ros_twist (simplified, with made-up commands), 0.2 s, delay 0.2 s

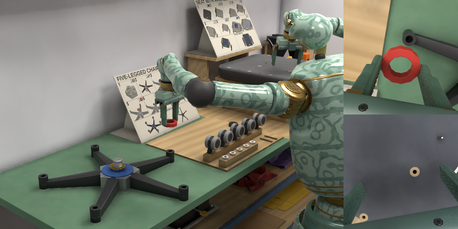R 477 -330 274, 18 -14 -97, -64 -77 0, 110. L 518 391 160, 0 -2 -100, -8 100 -2, 53. Base. Camera -673 1587 758, 66 -67 -32, -71 -70 0

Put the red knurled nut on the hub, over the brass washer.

right_twist: {linear: {x: 0.000, y: 0.000, z: 0.000}, angular: {x: 0.00, y: 0.00, z: 0.00}}
right_gripper: {position: 0.110}
left_twist: {linear: {x: 0.005, y: 0.248, z: -0.001}, angular: {x: 0.02, y: -0.01, z: 2.08}}
left_gripper: {position: 0.043}
cmd_vel: {linear: {x: 0.000, y: 0.000}, angular: {z: 0.00}}
